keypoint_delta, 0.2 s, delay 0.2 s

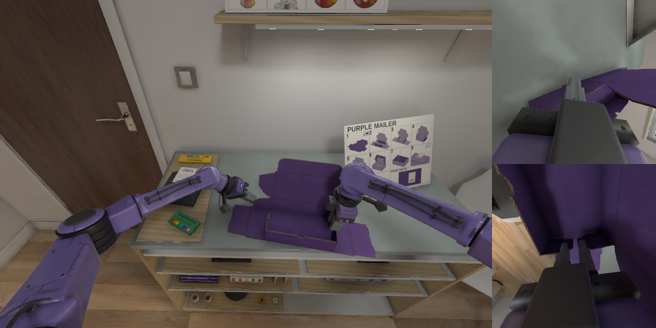R 291 579 379, 0 100 0, 17 0 99, 21. L 27 610 506, 70 70 13, 69 -63 -35, 0. Base. Head 14 41. Camera 1466, 0 65 76, 100 0 0

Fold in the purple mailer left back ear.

R501505500498500495499500504 L515494447490508517488505518 B500500500
